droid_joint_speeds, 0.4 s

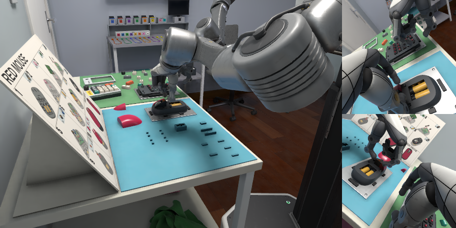R joints 37 65 -90 122 -15 -39 88, 475 -173 59, 11 13 -99, 85 50 16, 20, tips 16 26 122, 17 76 123, 7 47 80, -11 43 71. L joints 42 33 -74 109 34 -47 25, 517 -43 51, -1 -7 -100, -46 89 -6, 10, tips 17 -31 122, 18 -70 124, 7 -47 80, -11 -44 71. Torso joints 847. Base. Camera 495 720 363, 1 -90 -44, -100 -1 0

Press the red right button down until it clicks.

[0.00, 0.00, 0.00, 0.00, 0.00, 0.00, 0.00, 0.81, 0.000, 0.000, 0.000, 0.000, 0.000, 0.000, 0.000, 0.000, 0.000, 0.000, 0.000, 0.000, 0.24, -0.01, -0.07, -0.11, 0.43, -0.11, -0.11, 0.90, 0.000, 0.000, 0.000, 0.000, 0.000, 0.000, 0.000, 0.000, 0.000, 0.000, 0.000, 0.000, 0.000, 0.000, 0.000, 0.000]
